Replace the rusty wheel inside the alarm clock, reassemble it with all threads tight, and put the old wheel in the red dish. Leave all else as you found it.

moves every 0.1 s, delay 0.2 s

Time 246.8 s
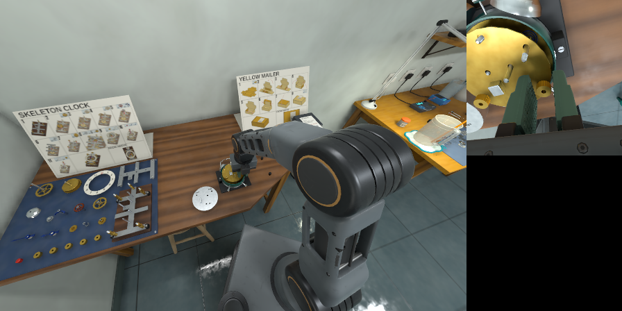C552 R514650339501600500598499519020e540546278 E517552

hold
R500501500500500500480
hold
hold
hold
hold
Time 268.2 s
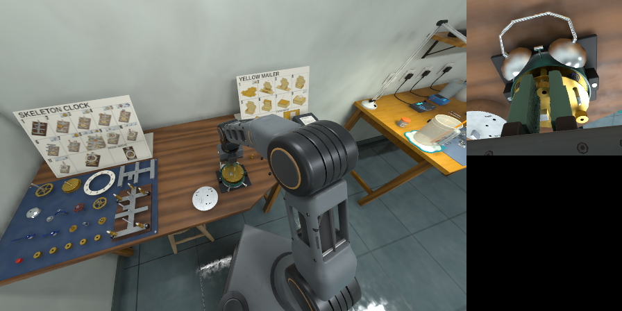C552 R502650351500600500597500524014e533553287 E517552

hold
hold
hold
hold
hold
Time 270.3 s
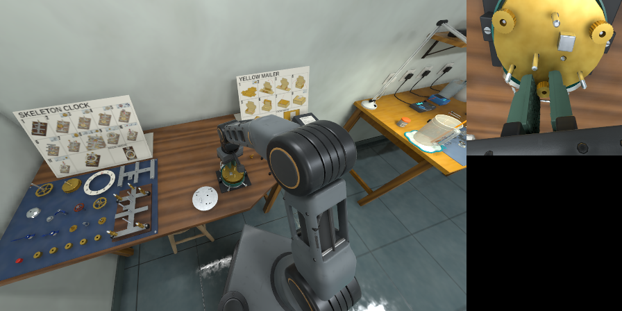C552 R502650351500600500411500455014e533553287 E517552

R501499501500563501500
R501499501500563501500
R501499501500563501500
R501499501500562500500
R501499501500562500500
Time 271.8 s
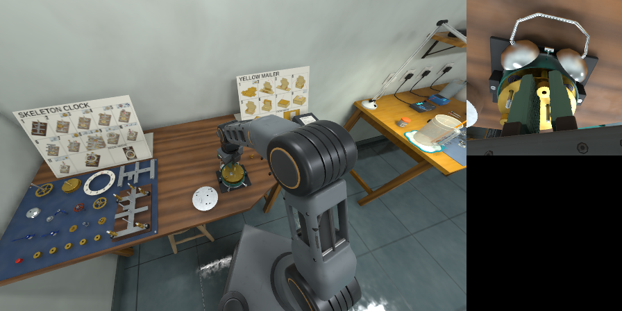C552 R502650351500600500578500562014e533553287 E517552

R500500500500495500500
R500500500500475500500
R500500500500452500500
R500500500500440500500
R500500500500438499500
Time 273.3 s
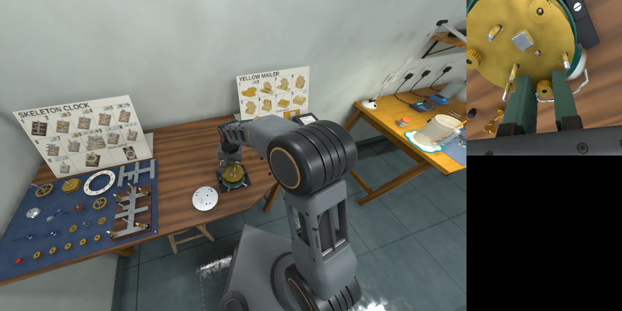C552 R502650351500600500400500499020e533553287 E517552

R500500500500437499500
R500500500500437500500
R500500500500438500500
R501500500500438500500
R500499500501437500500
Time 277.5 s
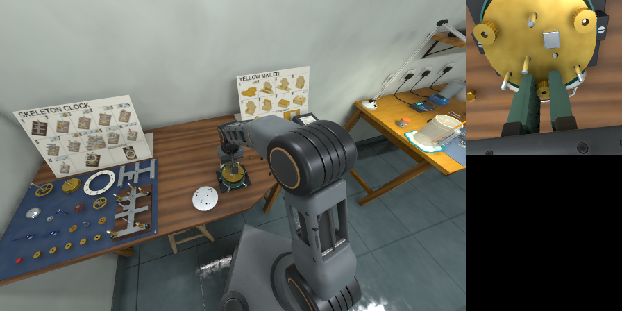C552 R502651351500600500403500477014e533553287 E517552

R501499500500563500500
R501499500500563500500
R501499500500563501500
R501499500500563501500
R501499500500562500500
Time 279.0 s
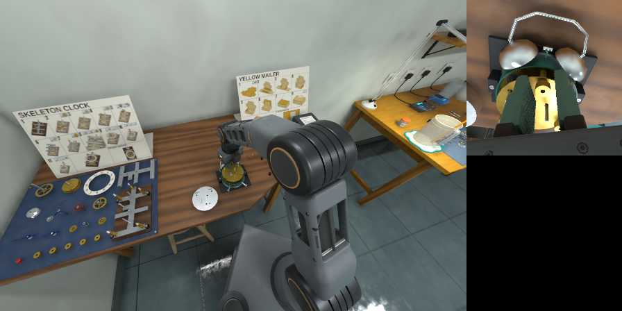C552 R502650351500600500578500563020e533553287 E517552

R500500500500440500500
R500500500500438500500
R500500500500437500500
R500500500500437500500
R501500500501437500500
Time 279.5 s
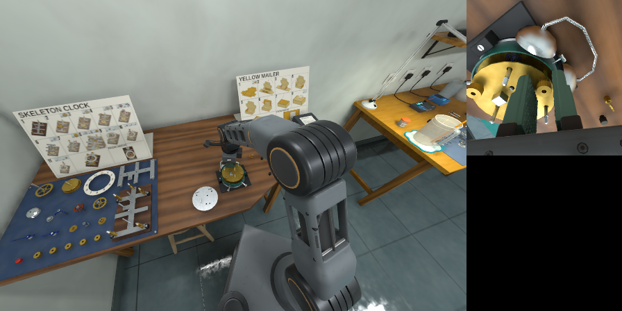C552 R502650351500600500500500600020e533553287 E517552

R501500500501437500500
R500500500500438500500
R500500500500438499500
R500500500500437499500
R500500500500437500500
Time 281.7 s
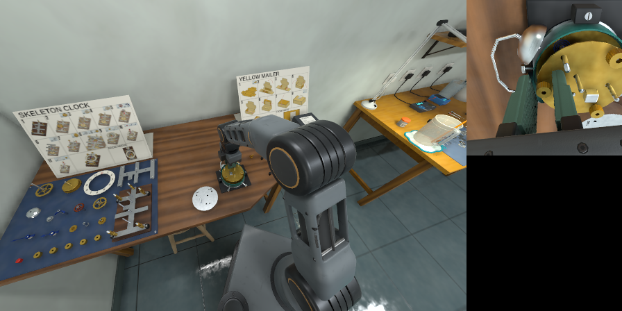C552 R502651351500600500545500411020e533553288 E517552

hold
hold
R500499500500504500500
R500499500500523500500
R500499500500544500500
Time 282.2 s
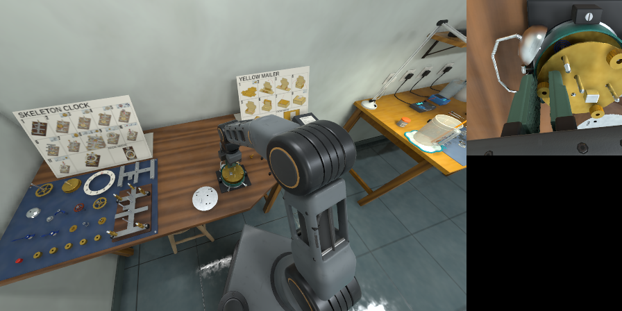C552 R502651351500600500544500410013e533553287 E517552

R500499500500555500500
R500499500500557500500
R500499500500557500500
R500499500500557501500
R500499500500557501500
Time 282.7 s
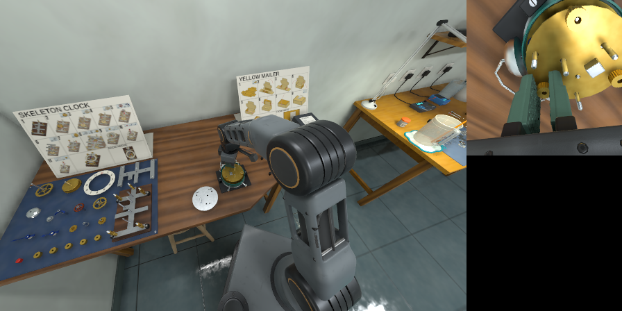C552 R502651351500600500474500403013e533553287 E517552

R500499501500557500500
R500499501500557500500
R500499501500558500500
R500499501500558501500
R500499501500557501500
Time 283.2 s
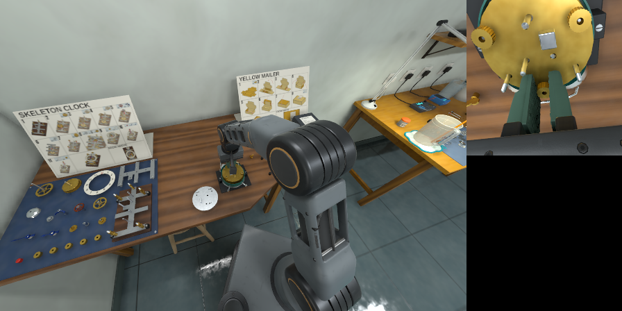C552 R502651351500600500402500482013e533553287 E517552

R501499501500557500500
R501499501500557500500
R501499501500558500500
R501499501500558500500
R501499500500557500500
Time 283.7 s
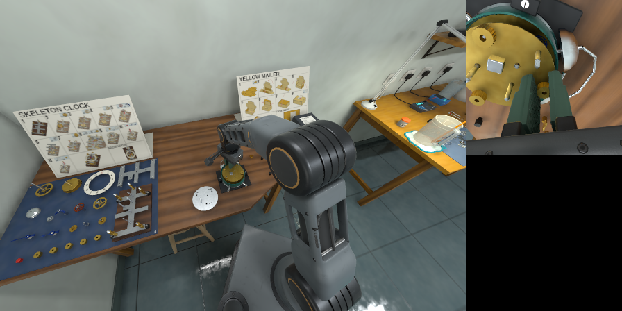C552 R502651351500600500434500575013e533553287 E517552

R501499500500557501500
R501499500500557501500
R501499500500558500500
R502499500499558500500
R502499500499553500510
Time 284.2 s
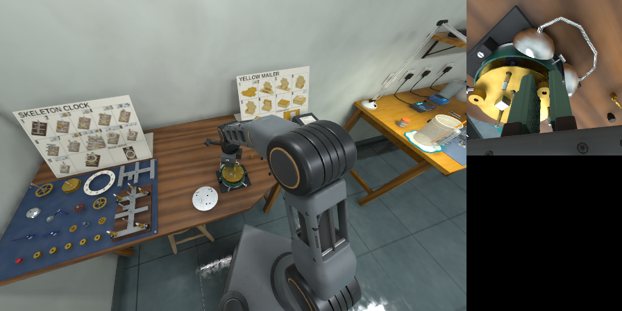C552 R502651351500600500520500598013e533553287 E517552

R501499500500534500507
R501499499500514500500
hold
hold
hold
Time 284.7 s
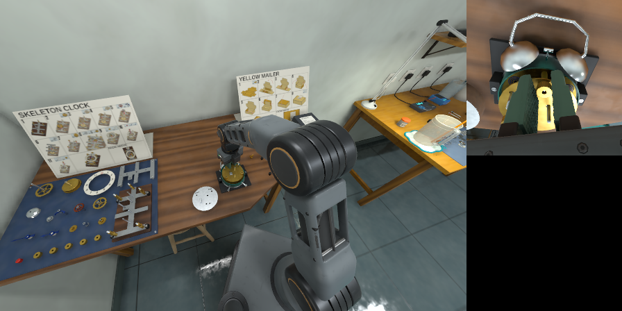C552 R502651351500600500580500560021e533553287 E517552

R500500500500495499500
R500500500500475499500
R500500500500452500500
R500500500500440500500
R501500500500438500500
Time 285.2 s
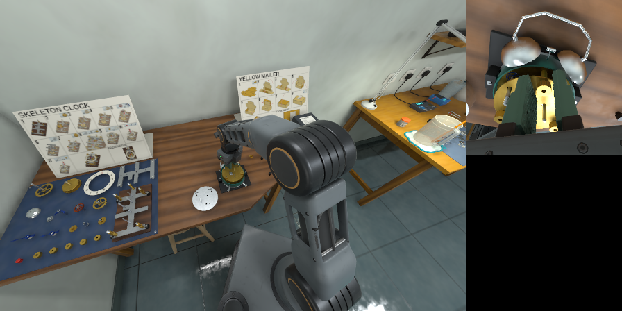C552 R502650351500600500564500577020e533553287 E517552

R500500500500437500500
R500500500500437500500
R500500500501437500500
R500500500501437500500
R500500500500437500500
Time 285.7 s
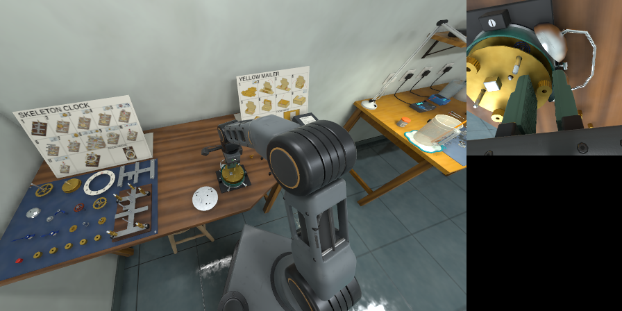C552 R502651351500600500459500591020e533553287 E517552

R500500500500438499500
R500500500500438499500
R500500500500437500500
R500500500500437500500
R501500500500438500500
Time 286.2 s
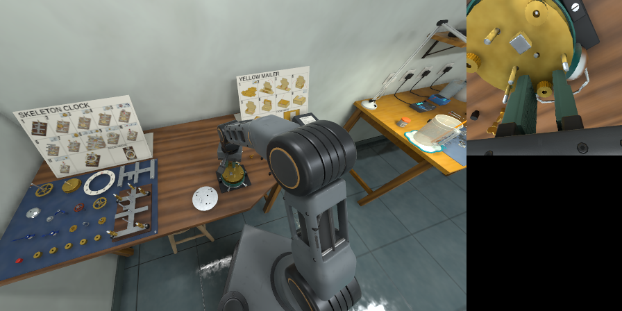C552 R502651351500600500400500502020e533553287 E517552

R500500500500438500500
R500500500501437500500
R500500500501437500500
R500499500501437499500
R500499500500437499500
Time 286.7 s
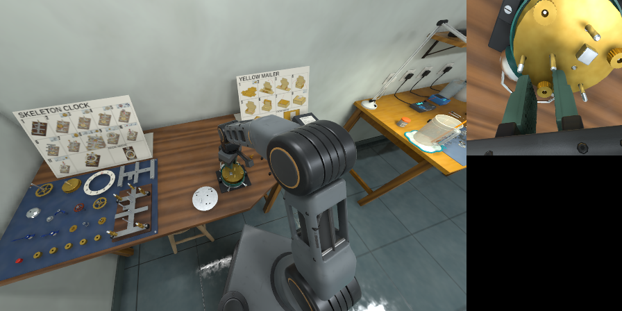C552 R502651351500600500445500416020e533553287 E517552

R500500500500441500480
R501500500500462500500
R501500500
hold
hold
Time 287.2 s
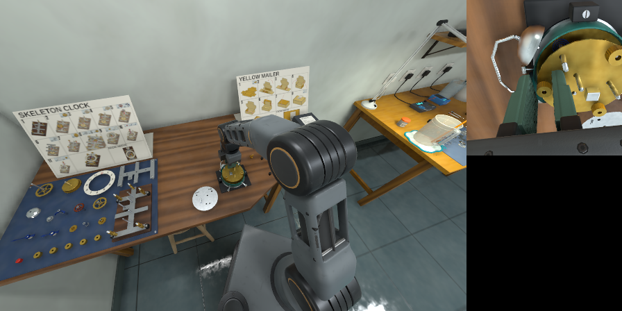C552 R502651351500600500542500409015e533553287 E517552

hold
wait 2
R500500500500522500500
R500500500500545500500
R500500500499555500500
R500500500499556501500
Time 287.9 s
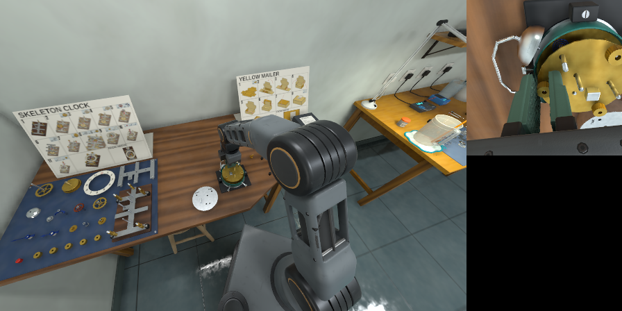C552 R502651351500600500532500405013e533553287 E517552

R500500500500556501500
R500500500500556500500
R500500500500556500500
R500500501500556500500
R500500501500556501500
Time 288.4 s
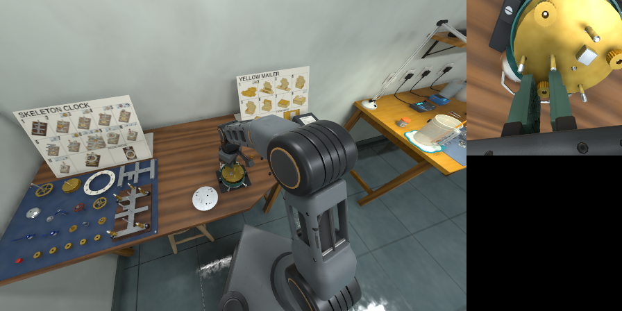C552 R502651351500600500445500416013e533553287 E517552

R500500501500557501500
R500500501500557501500
R500500501500556500500
R501500501500556501500
R501500501500556501500
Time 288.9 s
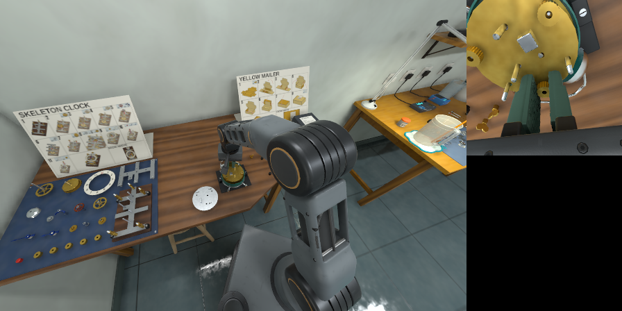C552 R502651351500600500400500502013e533553287 E517552

R501500501500556501500
R501500501500555500500
R501500501500546500500
R501500500500534500500
R501500500500519500500
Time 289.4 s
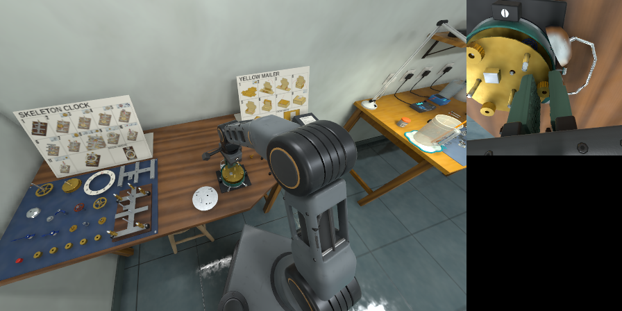C552 R502651351500600500448500585013e533553287 E517552

hold
R501500500500502500500
hold
hold
R501500500500500500510
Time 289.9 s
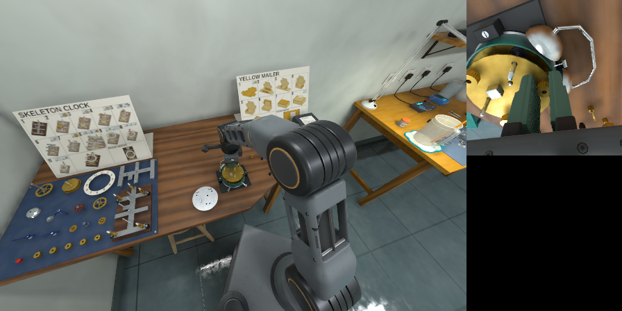C552 R502651351500600500486500599013e533553287 E517552

R501500500500500500507
hold
hold
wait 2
R500498500
R500489500
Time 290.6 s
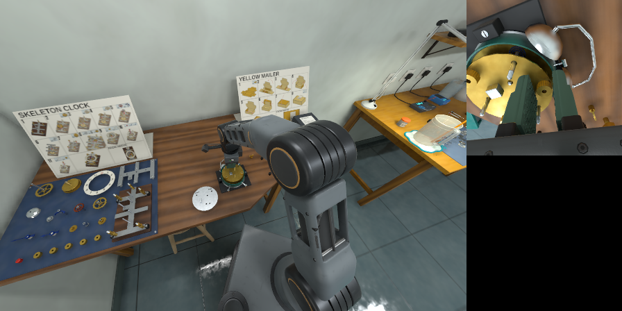C552 R502651351500600500487500599020e533553287 E517552

R499480498500497500495
R491478489500484500500
R482483477500469500500
R473492466500456500500
R469500459500450500500
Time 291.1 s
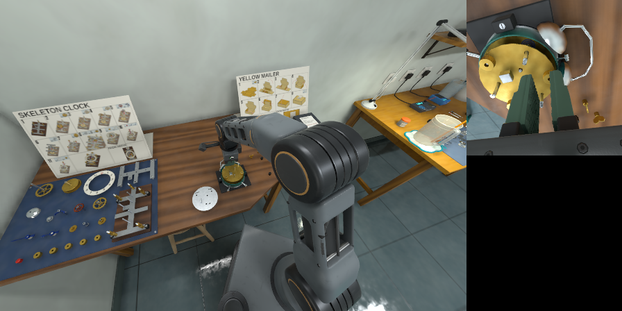C552 R500643348500600500472500596015e534551284 E517552

R466506457500448500500
R466510458500448500500
R468512459500449500500
R470514462500452500500
R474514468500458500500
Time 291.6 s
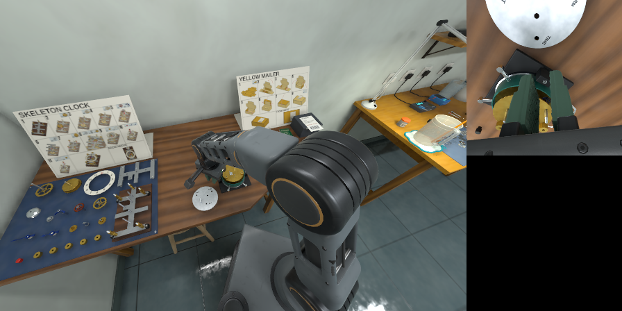C552 R485644330500600501411500546015e530547274 E517552

R480515475499466500500
R487513483499476500500
R493511490500484500500
R497506496500492500500
hold
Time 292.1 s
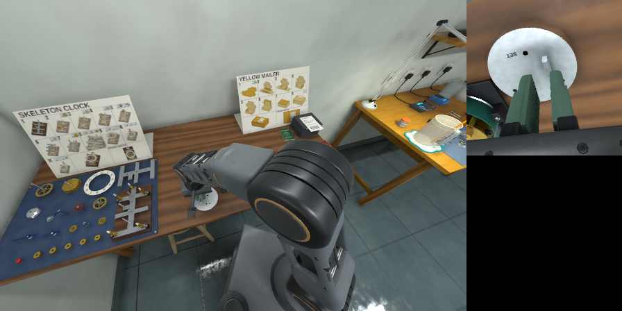C552 R472652314500600500403500477015e524549271 E517552

hold
R500500500
R500501500
R500506500
R500511500
R500512500500499500500
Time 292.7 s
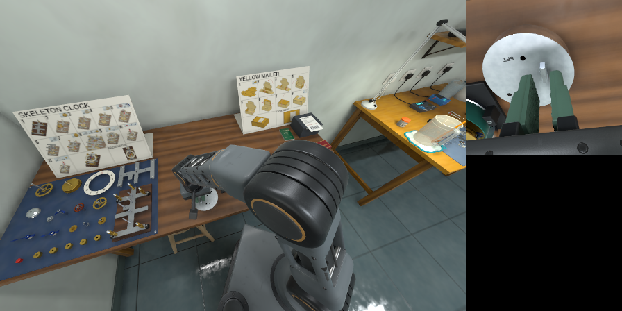C552 R472653314500600500404500473015e523549272 E517552

R500510500
R500506500
hold
hold
R500500500500500500485
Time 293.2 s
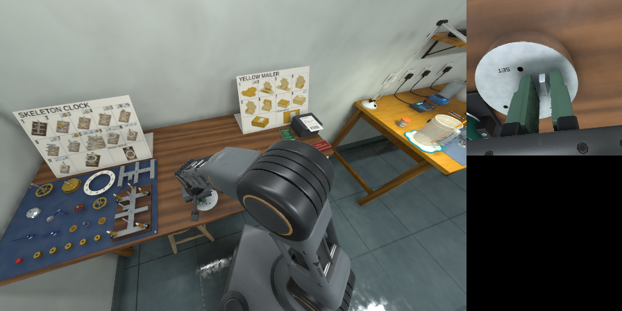C552 R472658313500600500404500472015e520551273 E517552

hold
hold
hold
hold
hold
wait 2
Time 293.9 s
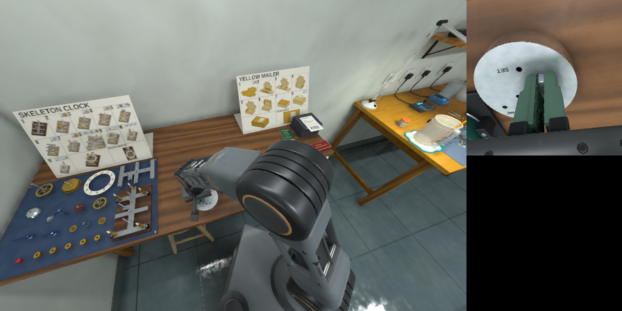C552 R472658314500600500404500472005e520551274 E517552

R501488501
R503475503
R511462509
R520458517
R529461527
R535470532500500500500
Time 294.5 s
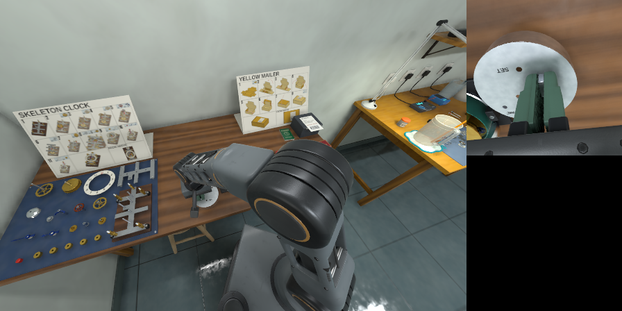C552 R474649315500600500404500472005e525548271 E517552

R539480536
R539487536
R535495533
R529502528
R520508519
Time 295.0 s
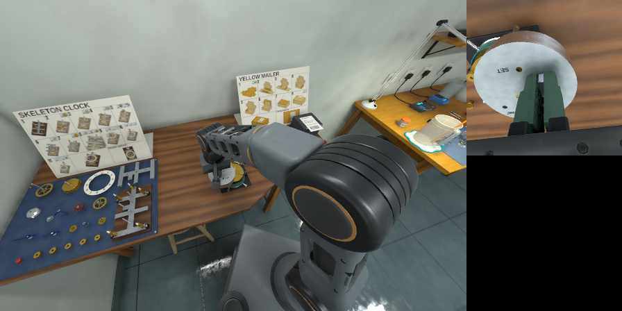C552 R491635331499600500404499472005e535545271 E517552

R511511510
R504507503
R501503501
hold
R500500500
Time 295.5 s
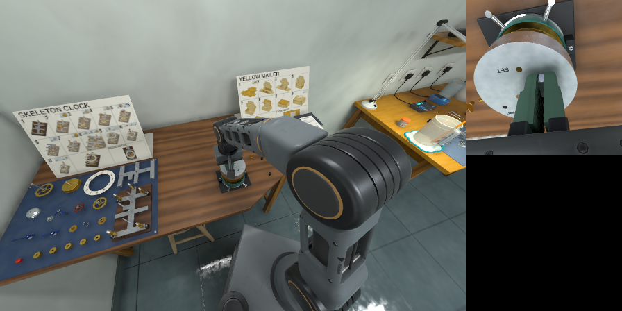C552 R500638339500600500404500472005e537546275 E517552

hold
R500502500
R500504500
R500506500
R500505500
R500505500
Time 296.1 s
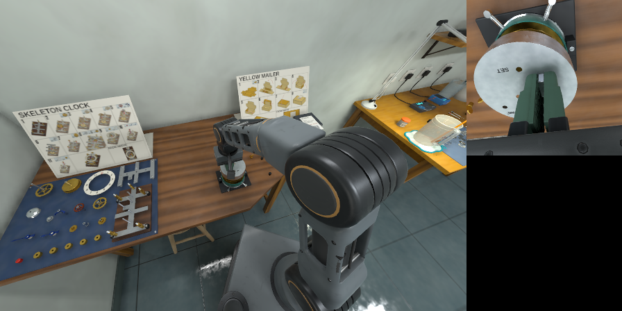C552 R500639340500600500404500472005e536546275 E517552

R500505500
R500506500
R500506500
R500506500
R501505500
